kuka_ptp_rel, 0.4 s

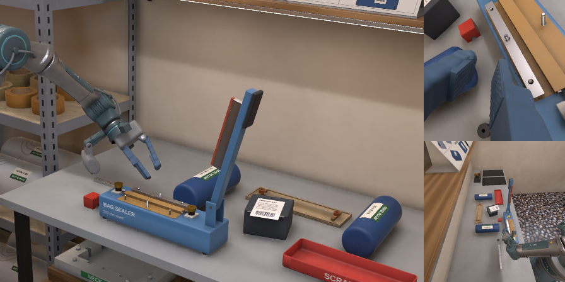R joints 21 29 102 -60 63 -14, 482 -378 123, -23 -73 -64, -55 64 -53, 22. Torso joints 19. Base. Camera -1103 -1044 854, 90 27 -34, 31 -95 4

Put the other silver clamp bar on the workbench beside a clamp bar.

PTP_REL {A1 6.43, A2 -0.64, A3 1.40, A4 -1.69, A5 -2.04, A6 -42.49}
